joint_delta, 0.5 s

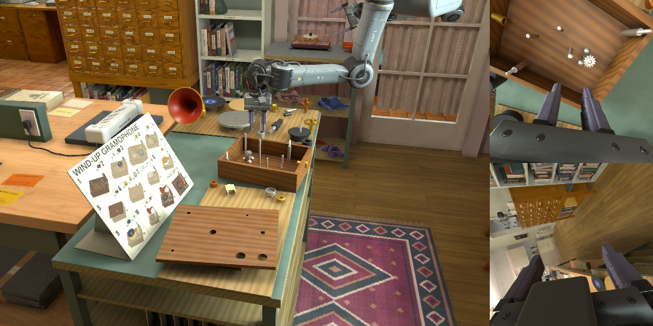R joints 1 54 -33 132 18 -59 131, 506 -258 391, 88 -2 -47, -47 -7 -88, 94. L joints 5 -1 57 96 -28 -99 -79, 308 543 157, 0 0 -100, 77 64 0, 33. Torso joints 700. Base. Camera -640 1614 798, 60 -63 -49, -73 -69 -1

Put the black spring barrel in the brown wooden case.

R500500500500499500501500 L381426325604649533840500 B500500500
